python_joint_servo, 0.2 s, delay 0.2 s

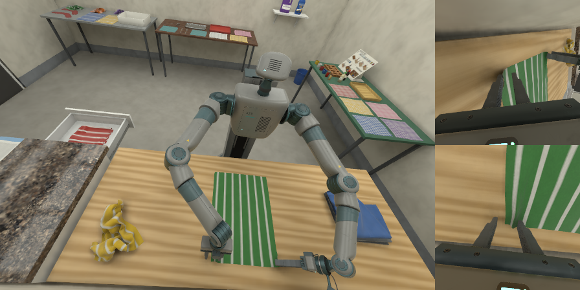R joints 90 24 -106 71 -94 67 50, 783 -170 830, 21 0 -98, 1 100 0, 52. L joints 79 27 -95 45 137 -67 2, 782 151 832, -1 -71 -70, 0 -70 71, 24. Torso joints 665. Base. Camera 856 -241 1752, -63 3 -77, -8 99 11
right.servo_j([1.571, 0.414, -1.849, 1.235, -1.648, 1.164, 0.873])
right.gripper.move(0.052)
left.servo_j([1.374, 0.472, -1.652, 0.784, 2.386, -1.178, 0.039])
left.gripper.move(0.024)
torso.move(0.665)
base.move(0.000, 0.000, 0.000)

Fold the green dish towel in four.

right.servo_j([1.586, 0.417, -1.842, 1.242, -1.638, 1.181, 0.870])
right.gripper.move(0.055)
left.servo_j([1.371, 0.491, -1.638, 0.762, 2.383, -1.212, 0.013])
